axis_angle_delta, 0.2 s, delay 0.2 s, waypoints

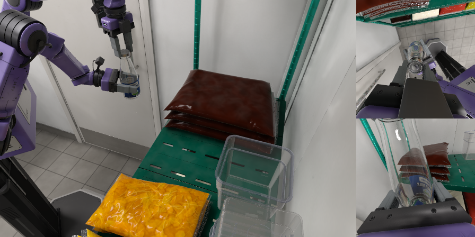R 523 -43 1120, 91 -36 -22, -37 -93 0, 75. L 504 -36 1262, 1 1 -100, -90 -43 -1, 42. Camera 378 -842 1649, 28 68 -68, 92 -40 -2

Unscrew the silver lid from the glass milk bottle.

right position: -0.2 0.0 0.1; rotation: -0.45 -0.54 -0.72 0.4; gripper: 6.5
left position: -0.1 0.0 0.2; rotation: -0.01 0.00 1.00 59.7; gripper: 3.2
